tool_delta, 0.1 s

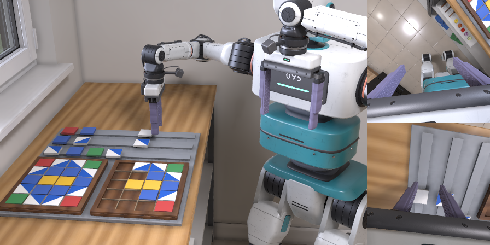R -109 727 1580, 0 100 0, -12 0 -99, 57. L 249 504 1144, 0 100 0, -73 0 68, 128. Base. Camera 787, -1 41 91, 100 2 0

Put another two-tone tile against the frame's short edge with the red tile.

R500500500 L500500500 B503500500
